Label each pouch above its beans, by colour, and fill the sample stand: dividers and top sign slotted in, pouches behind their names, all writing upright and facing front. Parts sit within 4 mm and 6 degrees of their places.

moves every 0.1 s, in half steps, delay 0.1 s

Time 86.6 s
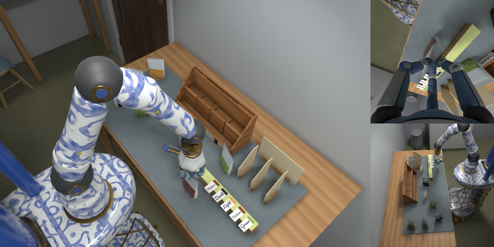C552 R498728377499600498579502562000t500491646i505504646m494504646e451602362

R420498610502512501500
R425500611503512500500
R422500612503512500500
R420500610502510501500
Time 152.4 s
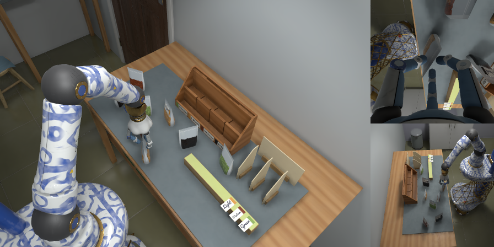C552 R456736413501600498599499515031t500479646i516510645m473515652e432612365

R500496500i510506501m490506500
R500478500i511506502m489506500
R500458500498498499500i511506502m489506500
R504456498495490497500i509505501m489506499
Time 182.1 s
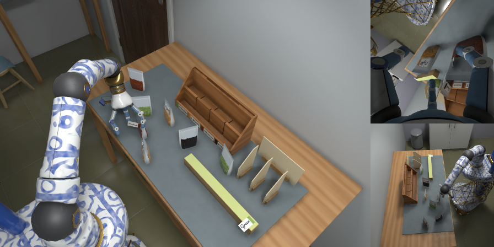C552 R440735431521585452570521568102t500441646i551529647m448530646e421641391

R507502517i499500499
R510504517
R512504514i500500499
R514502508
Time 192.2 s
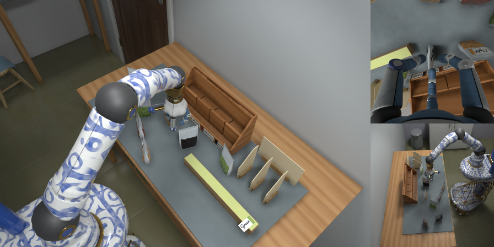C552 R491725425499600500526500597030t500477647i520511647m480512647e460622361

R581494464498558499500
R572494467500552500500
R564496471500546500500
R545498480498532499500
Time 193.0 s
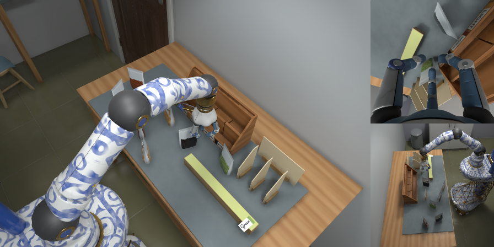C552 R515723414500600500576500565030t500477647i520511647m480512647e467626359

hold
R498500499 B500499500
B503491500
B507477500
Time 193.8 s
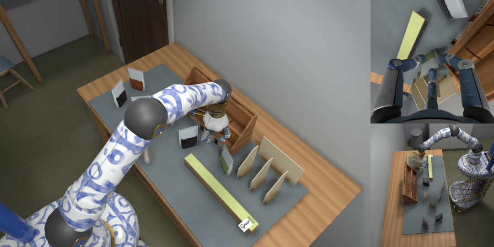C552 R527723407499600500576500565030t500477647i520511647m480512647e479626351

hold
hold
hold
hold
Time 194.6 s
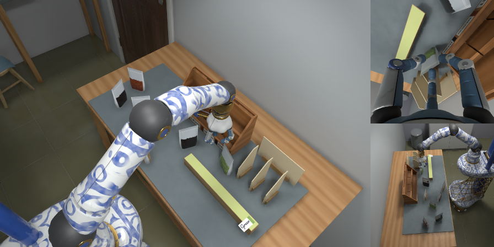C552 R529723406500600500578500562030t500477647i520511647m480512647e480627351

R552512475500540500500
R545514478500534500500
R529516486501522498500
R513510492500512497500
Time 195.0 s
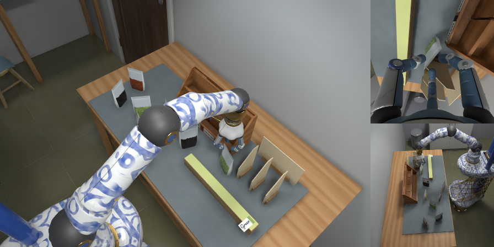C552 R540727401499600500592501538030t500477647i520511647m480512647e485632351

R504502498
R500498500500500500500
hold
hold
R500516500t500503500i497499500m503498500
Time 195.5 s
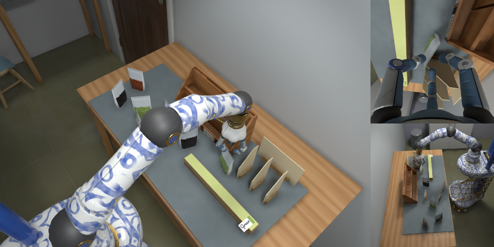C552 R541728400500600500594500535030t500476647i520511647m480512647e485632351

R500532500t500505500i495498500m505497500
R500536500t500505500i495497500
R498532499t500505500i495497500m505497500
R498518499t500505500i495497500m505497500
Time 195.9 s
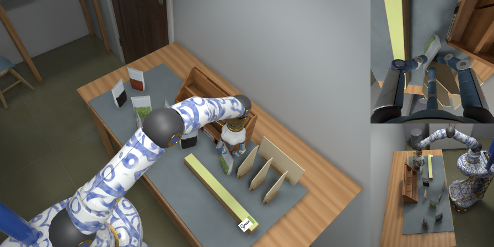C552 R541733400500600500594501535022t500481647i517510647m484509647e486634352

Rt500505500i495497500m505497500
Rt500505500i495497500m505497500
Rt500505500i495497500m505497500
Rt500505500i495497500m505497500
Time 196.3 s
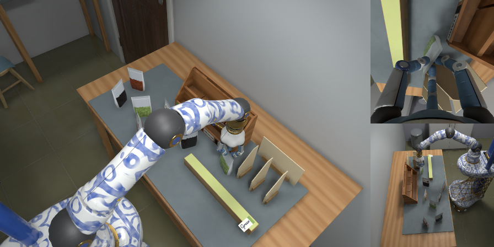C552 R540735400500600500594500535009t500487647i511506647m489506647e486635353

Rt500505500i495497500m505497500
Rt500501499i496498499m502499499
Rt500505497i494496496m506496496
Rt500509495i490493492m511493492
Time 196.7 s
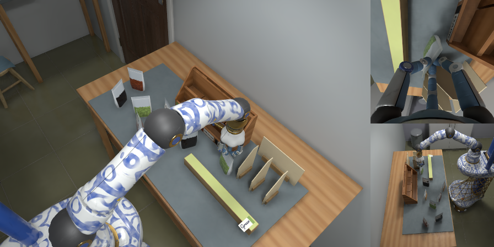C552 R540735400500600500594500535003t500489647i507505648m492505648e486635353

Rt500512493i487491490m514491490
Rt500511494i488492492
Rt500511494m512492492
hold
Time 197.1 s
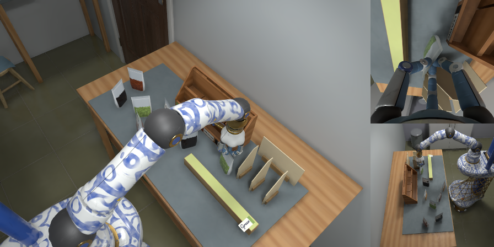C552 R540735400500600500594500535000t500491646i506504646m494504646e486635353

hold
R497482500500502500500
R493466503500506500500
R483470510500516500500
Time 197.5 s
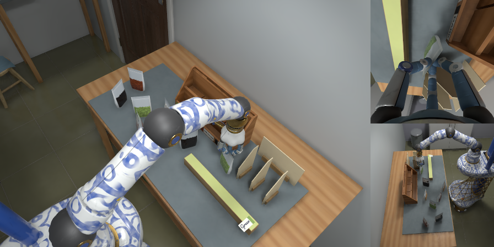C552 R540732401500600500594500533000t500491646i506504646m494504646e485633352

R470482518500524500500
R469490520500524500500
R474494516500520500500
R484498509i489491492m511491492
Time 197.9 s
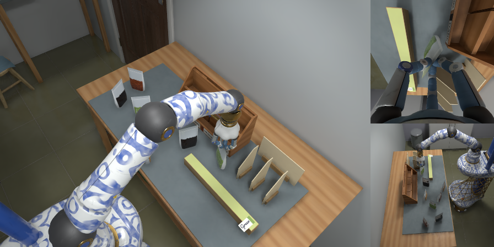C552 R534729404500600500599500517000t500491646i506504646m494504646e481630354

hold
hold
hold
hold
R500512500500502500500
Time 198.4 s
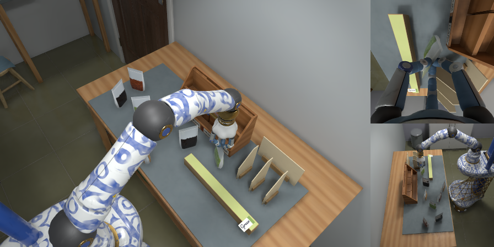C552 R533729405500600500599500516000t500491646i506504646m494504646e480630355

R500524500
R500524500500500497500
R500518500
R500514500
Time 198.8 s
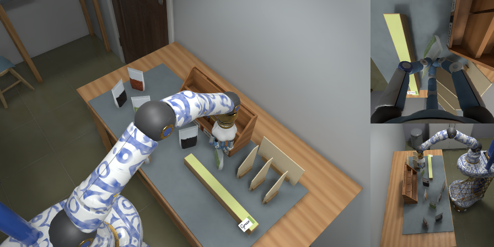C552 R533734405501600500599499515000t500491646i506504646m494504646e481632356

R500514500
hold
Ri490491493m510490493
hold
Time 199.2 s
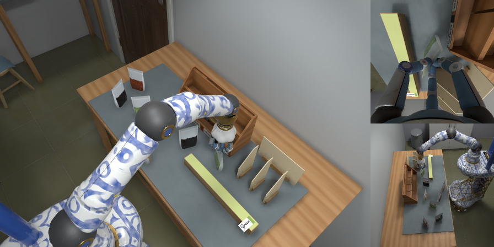C552 R533736405501600500599499515000t500491646i506504646m494504646e481633356

hold
Rt500496499i503502500m497502500
hold
Rt500496499m493504503
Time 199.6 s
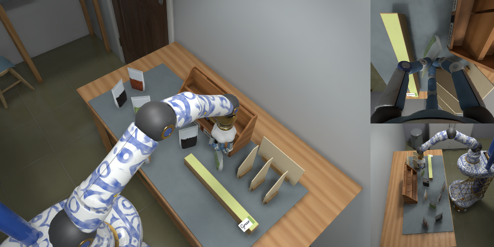C552 R533736405501600500599499515002t500488646i507504646m493504646e481633356

Rt500495500i503502500m493504503
Rt500494501i503502500m493504503
Rt500494501i503502500m493504503
Rt500496501i503502500m493504503
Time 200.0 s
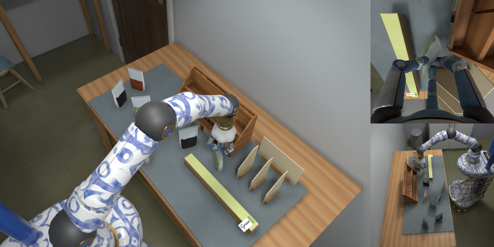C552 R533736405501600500599499515015t500482646i510506646m486508649e481633356

Ri503502500m493504502
Ri503502499m495503501
Ri503501499m495503500
Ri503501499m495503500
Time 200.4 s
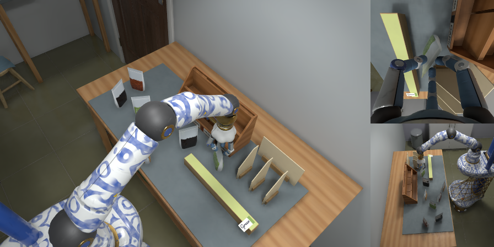C552 R533736405501600500599499515024t500480646i513508645m478512651e481633356

Ri504502500m495503501
R500496500i510506501m488507501
R500478500i510506502m488507501
R500458500i510506502m489506500
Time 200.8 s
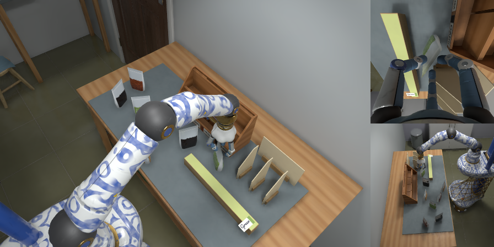C552 R533734405501600500599499515039t500479647i522513646m468518652e481632356

R501458496498492496500i511506501m489506499
R502470487493482493500m489506499
R508476467488470489500m489506498
R513478446483460486500m489507498
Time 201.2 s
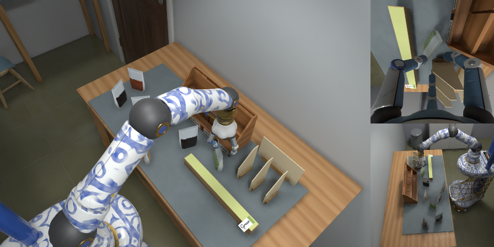C552 R534727401506600496596495528056t500479647i532518647m456525651e477627354

R517482427478452482500m489506498
R516490414475450483500m489507497
R512502413473452486500m489506497
R506512414470452487500m492505497
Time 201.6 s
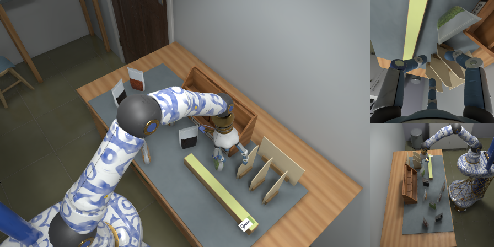C552 R538725383522596484578492562066t500479647i532519647m443533648e472619349

R500520420466452489500
R493528422464454492500
R491534425463456494500
R491536425462456495500
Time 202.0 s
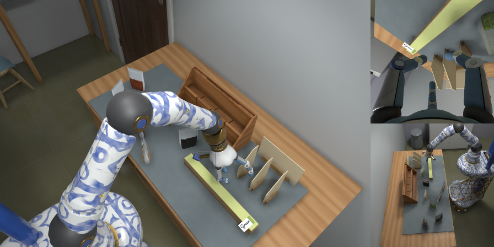C552 R538730366537589471551506586070t500479647i532519647m439536647e468617350

R491538425459458496500
R494542428458460497500
R500548430457460499500
R509552435457462499500e496556561
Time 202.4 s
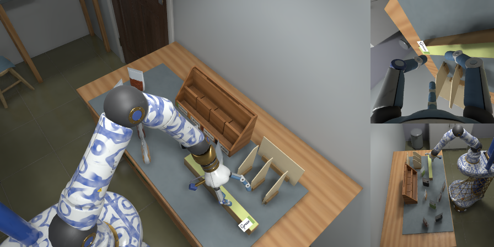C552 R537739349549577460523534591070t500479647i533519647m439536647e465622359

R520556441455464498500
R529554447455468498500
R537546458457472499500
R538536466462476498500
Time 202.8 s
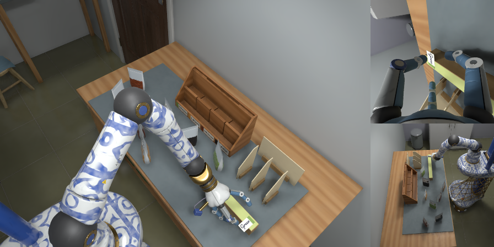C552 R543750337560562450501562578070t500479647i533519647m439536647e466640373

R530522477474484499500
R518512488484492499500
R509504494493496500500
hold
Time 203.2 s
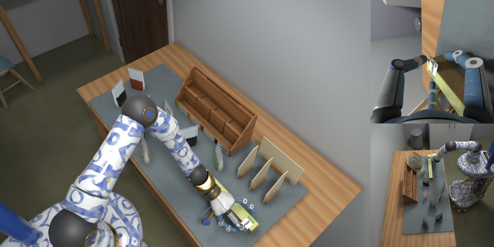C552 R548753334565555447495572569070t500479647i533519647m439536647e468648376

hold
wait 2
Rt500509501i494497502
hold
Rt500510500i494497502
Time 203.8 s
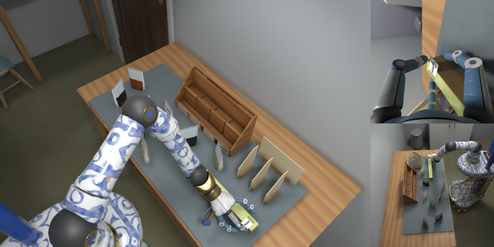C552 R548753334565555447495572569066t500483647i531518648m439536647e468648376

Rt500507499i494496502
Ri494496501
Ri493496501
Ri491495500
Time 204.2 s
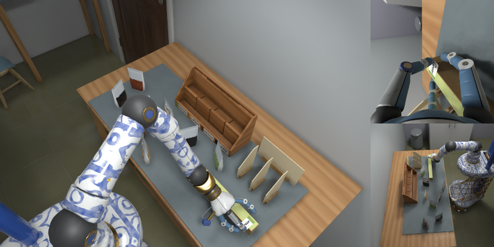C552 R548753334565555447495572569055t500492647i524514650m439536647e468648376

Ri491495499
Ri490494498
Ri489494497
hold
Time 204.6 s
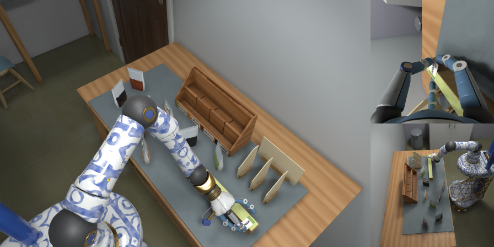C552 R548753334565555447495572569046t500492647i512507648m439536647e468648376

hold
R500496500i496498498
R500494500i494497497
R500490500t500499500i493496496
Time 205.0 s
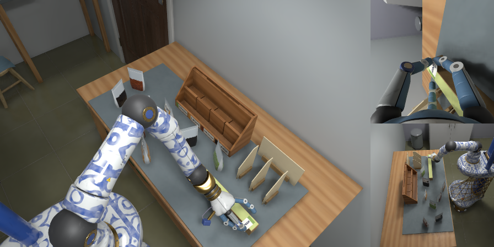C552 R548753334565555447495572569043t500492647i509505647m439536647e468648376

R500484500i492495495
R500474500i491495495
R500468500t500501500
R500478500
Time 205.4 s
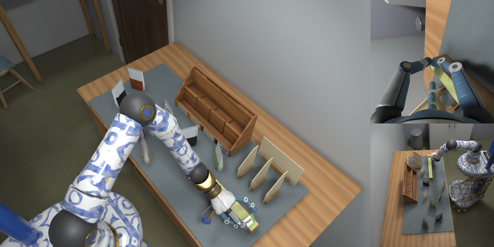C552 R548748334565555447495572569041t500490647i504503645m439536647e467645375

hold
hold
hold
R500492500t500501499i502501501
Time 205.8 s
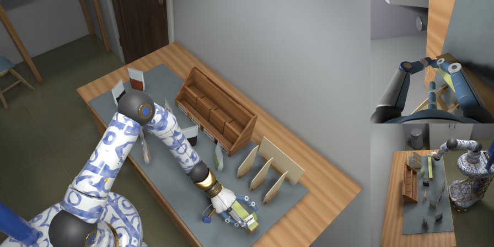C552 R548747334565555447495572569040t500490647i502503645m439536647e466642374

R500480500t500500499i501500500
R501472498t500499500i501500500m499501500
R500468500500502500500t500498500i501500500m498501500
R498472503503506500500t500497500i502501500m497502500
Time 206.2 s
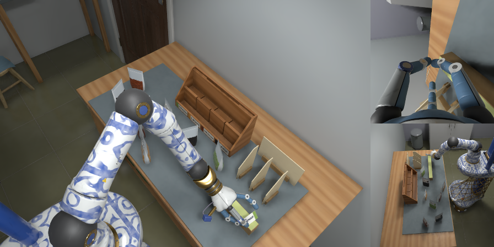C552 R548741334565555447495572569042t500489647i504503645m438536647e465637372

R493474510507510500500t500497500i503502500m497502500
R487476518510514502500t500488500i514508501m493504500
R483476527513516502500t500480499i528515500m493504500
R479478537514518500500t500472500i539521499
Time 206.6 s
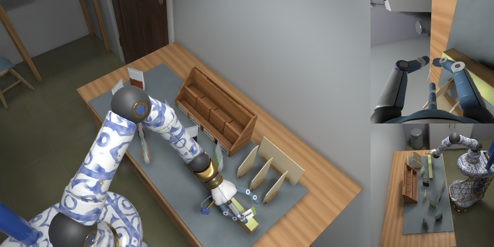C552 R545736338559559446501567574064t500478647i515510645m431540646e465630366

R474480545517522500500t500474500i544523495
R473480552517524500500t500475500i541523492
R474480555516524499500t500481499i534519490
R473480557516524499500i522513493
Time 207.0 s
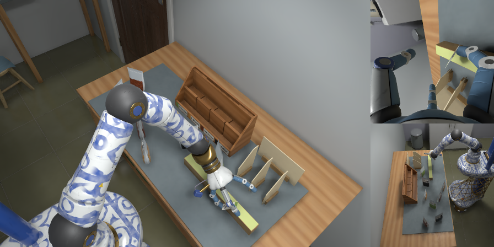C552 R540732347551565444513558580117t500450647i558533641m429542646e464626363

R473480557516524499500i511506497
R474482555516526499500t500498500i503502501
R475484556514526498500i498499503
R475482556513526499500i493496504
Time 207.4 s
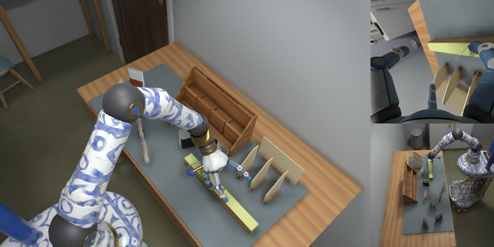C552 R533728361540572443532547582132t500441646i570540639m429542646e463624363

R473482557513526499500t500501500i489494505
R474484555511526498500i488493505
R475484556510528500500i488494505
R475482556508528499500i489494504
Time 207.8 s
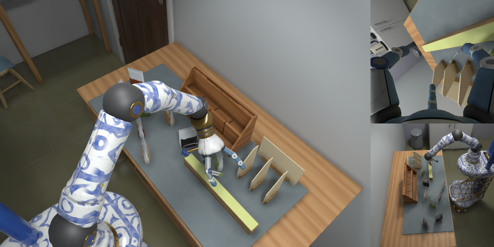C552 R527724374529576442548540578122t500442646i558533645m429542646e463626365

R477482554508528499500i491495502
R476484552507526497500i493496501
R481486548507526497500
R489488541505524496500
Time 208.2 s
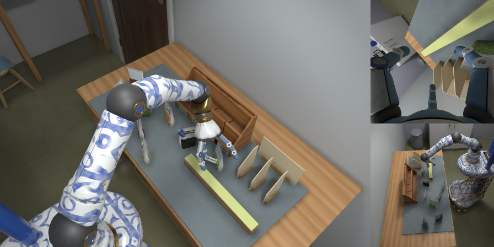C552 R522721384520579442562536570115t500442646i549528647m429542646e463629367

R493490534504520498500t500499500
R498492528502516497500
R500494522502512497500i501501500
R500496514501510498500m501499500
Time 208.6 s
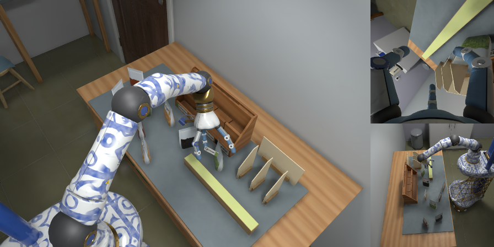C552 R520719391514580441573532561115t500441647i548528647m429542646e465635370

R501498508500506500500i502501499m502499500
Ri502501499m503498500
Ri502501499m503498500
Ri502501500m503498500
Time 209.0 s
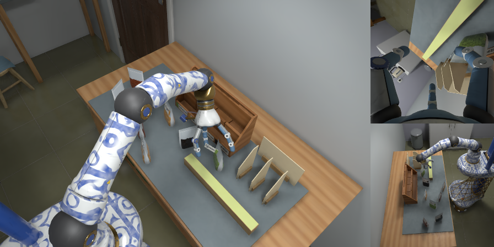C552 R520718393511580441575532558114t500441647i550529647m431540647e466637372

Rm503498500
Rm504498500
Ri501500500m504498500
Rm504498500
Rm504498500
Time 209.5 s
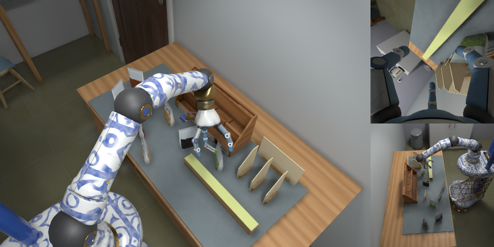C552 R520718393512580441575532558111t500441647i552530647m437537647e466637372

Rm504498500
Rm504498500
Rm504498500
Rm504497500
Ri499500500m504497500
Rm504497500
Rm504498500
Rm503498500
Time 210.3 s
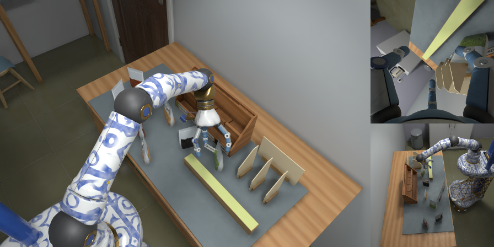C552 R520718393512580441575532558103t500441647i551530647m447531647e466637371

R502504504496496502500
R505514506489490505500
R509526509484486509500
R509534509483484510500
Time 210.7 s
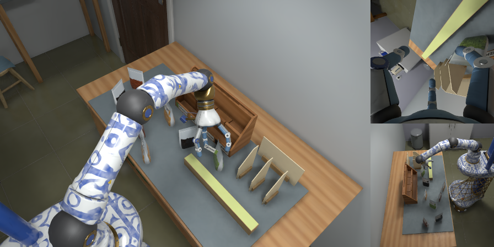C552 R521720394512577438571537560102t500441647i551530647m448530647e466640373

R505546506488488506500
R502554504
R503546502
R509528504500500500500
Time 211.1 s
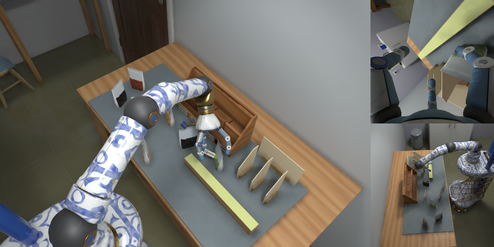C552 R523731395514573433565544561102t500441647i551530647m448530647e469653378

R514512508
R515506513
R514504515
R513502516
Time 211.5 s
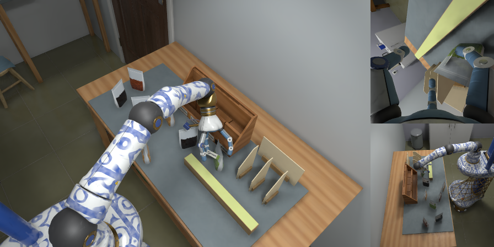C552 R525733397514573433565544561102t500441647i551530647m448530647e471657378

R512502514
R515502510
R515502506i500499499
R515502503
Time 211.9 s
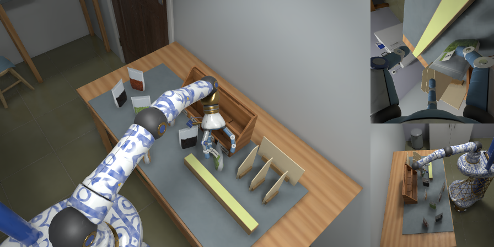C552 R528734400513573433565544561102t500441647i551530647m448530647e473665379

R515504503
R512502504
R508502503i500501500
Ri500501501
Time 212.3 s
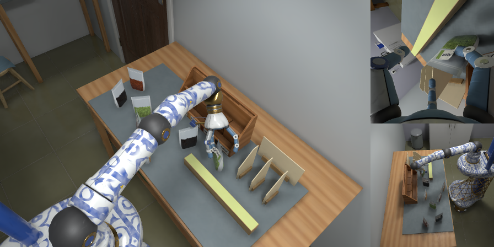C552 R531734400513573433565544561102t500441647i551529646m448530647e475671378

R502500501500494500500
R503500502502488501500
R505500503504478501500
R508500506507470500500i501501500
